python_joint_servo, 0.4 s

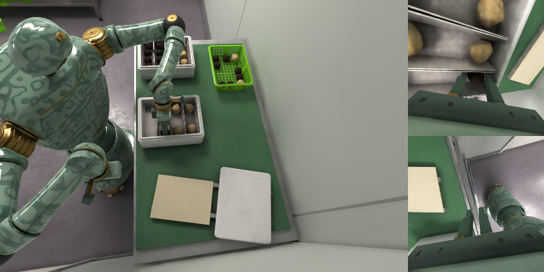R joints 121 51 -82 122 -115 127 88, 426 -205 159, 1 0 -100, -87 -50 -1, 14. L joints 117 40 -97 121 112 -76 133, 482 71 74, 18 -34 -92, 46 -80 39, 38. Torso joints 204. Base. Camera 720 -266 921, -8 41 -91, 92 38 9
right.servo_j([2.120, 0.892, -1.435, 2.122, -2.008, 2.217, 1.538])
right.gripper.move(0.014)
left.servo_j([2.045, 0.696, -1.701, 2.104, 1.957, -1.321, 2.314])
left.gripper.move(0.038)
torso.move(0.204)
base.move(0.000, 0.000, 0.000)

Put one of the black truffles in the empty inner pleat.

left.servo_j([2.057, 0.701, -1.700, 2.109, 1.967, -1.326, 2.325])
left.gripper.move(0.041)
